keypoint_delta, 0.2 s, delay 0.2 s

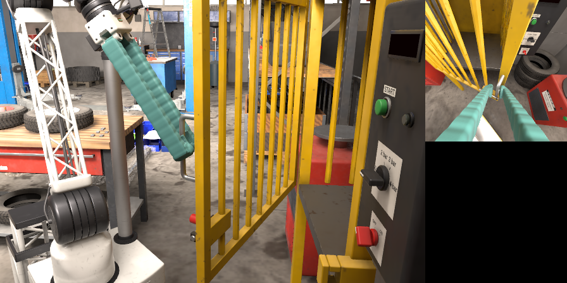R -64 229 734, 52 85 -10, -19 0 -98, 26. Camera 1304, 0 29 96, 100 0 0

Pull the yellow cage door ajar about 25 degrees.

R499500498500500500500500500
